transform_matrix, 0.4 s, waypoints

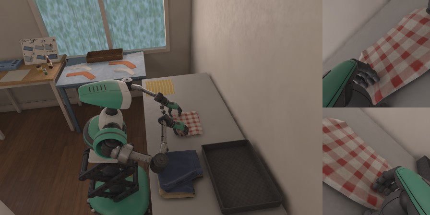R 536 42 18, 11 2 -99, 99 9 11, 45, tips 15 17 124, 21 77 125, 4 77 125, -13 78 122, -28 80 109. L 532 245 18, 10 0 -100, -99 10 -10, 45, tips 15 -17 124, 21 -77 125, 4 -78 125, -13 -78 122, -27 -80 109. Base. Camera 318 -1083 1173, 6 78 -62, 99 -13 -6
right matrix: -0.089 0.990 0.108 0.536 0.996 0.087 0.025 0.042 0.015 0.110 -0.994 0.018; gripper: 0.045; thumb: 0.015 0.017 0.124; index: 0.021 0.077 0.125; middle: 0.004 0.077 0.125; ring: -0.013 0.078 0.122; little: -0.028 0.080 0.109
left matrix: -0.096 -0.991 0.099 0.532 -0.995 0.096 -0.002 0.245 -0.007 -0.098 -0.995 0.018; gripper: 0.045; thumb: 0.015 -0.017 0.124; index: 0.021 -0.077 0.125; middle: 0.004 -0.078 0.125; ring: -0.013 -0.078 0.122; little: -0.027 -0.080 0.109
base: 0.000 0.000 0.000

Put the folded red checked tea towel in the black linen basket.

right matrix: -0.090 0.990 0.108 0.537 0.996 0.087 0.024 0.042 0.014 0.110 -0.994 0.016; gripper: 0.025; thumb: 0.016 0.035 0.121; index: 0.021 0.068 0.124; middle: 0.004 0.072 0.124; ring: -0.013 0.072 0.122; little: -0.028 0.074 0.109
left matrix: -0.095 -0.991 0.099 0.532 -0.995 0.095 -0.002 0.245 -0.008 -0.099 -0.995 0.015; gripper: 0.026; thumb: 0.017 -0.034 0.121; index: 0.021 -0.069 0.124; middle: 0.004 -0.073 0.124; ring: -0.013 -0.072 0.122; little: -0.027 -0.074 0.109
